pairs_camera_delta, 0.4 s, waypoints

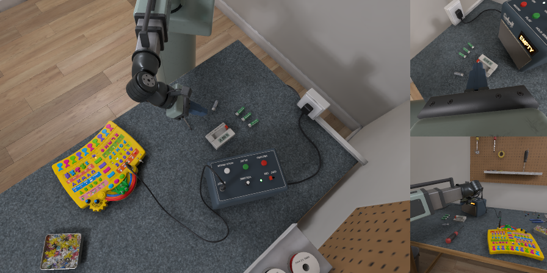R -10 -81 802, 74 24 63, -1 94 -35, 0. Camera 900, 5 -36 -93

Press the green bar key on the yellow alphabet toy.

position x=-149 y=+12 z=-13 rotation rx=-1.6 ry=+9.5 rz=+16.3 grip=+1
